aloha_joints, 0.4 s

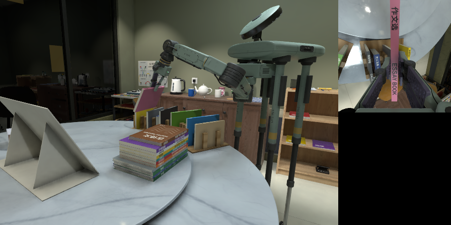R joints -41 106 65 99 73 84 -99, 729 -185 264, 24 -38 -89, 49 -75 45, 14. Torso joints 599. Base. Camera 1203 956 379, -44 -88 -21, -90 45 1
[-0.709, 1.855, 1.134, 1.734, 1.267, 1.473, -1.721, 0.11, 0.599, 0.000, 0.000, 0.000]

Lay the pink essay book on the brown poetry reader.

[-0.972, 1.603, 1.056, 1.839, 1.334, 1.345, -1.503, 0.00, 0.600, 0.000, 0.000, 0.000]
